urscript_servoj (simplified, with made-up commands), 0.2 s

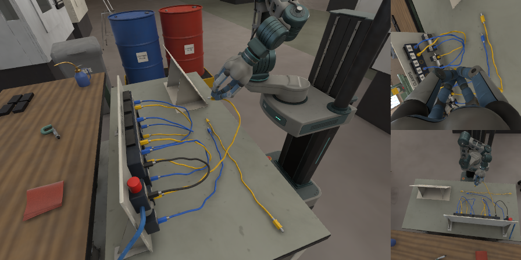R joints 34 -113 -8 130 64 48 -85, 454 51 263, 57 -25 -78, -23 87 -44, 0, tips 0 -4 157, 14 0 160, 0 14 161, -11 0 158. Torso joints 589. Base. Camera 693 653 632, -18 -74 -65, -96 28 -6
servoj([0.5878, -1.9785, -0.1483, 2.2748, 1.1211, 0.8295, -1.4915])
rq_move(255)
set_thumb([0.000, -0.004, 0.157])
set_index([0.014, 0.000, 0.160])
set_middle([0.000, 0.014, 0.161])
set_ring([-0.011, 0.000, 0.158])
set_torso([0.589])
set_base([0.000, 0.000, 0.0000])

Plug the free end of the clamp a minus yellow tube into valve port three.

servoj([0.5767, -1.8286, -0.1381, 2.1941, 1.0113, 0.7490, -1.6707])
set_thumb([0.000, 0.021, 0.139])
set_index([-0.031, 0.000, 0.125])
set_middle([0.000, -0.031, 0.125])
set_ring([0.028, 0.000, 0.127])
set_base([0.000, 0.000, -0.0001])
